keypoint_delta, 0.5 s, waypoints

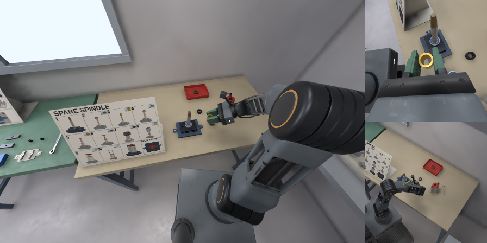R 135 474 367, -86 51 5, 6 0 100, 29. Base. Head 5 54. Camera 633, 0 81 59, 100 0 0

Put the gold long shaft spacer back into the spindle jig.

R398463535501498509500498492 B500500500
